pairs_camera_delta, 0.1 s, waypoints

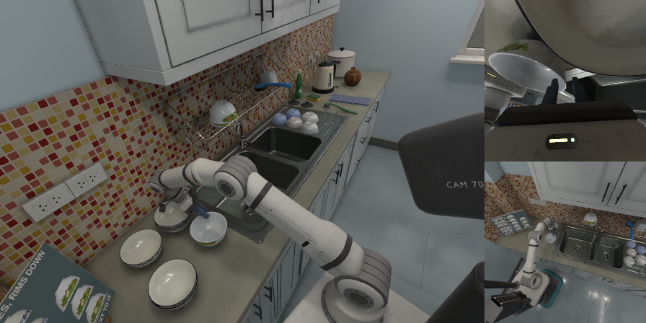R -149 209 987, 67 61 43, -27 -34 90, 28. Base. Camera 1630, -8 -80 -59

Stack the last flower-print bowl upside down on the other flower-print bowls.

position x=+2 y=+7 z=+3 rotation rx=+0.0 ry=-0.1 rz=+0.1 | base forward=+0 left=+0 turn_left=+0.0
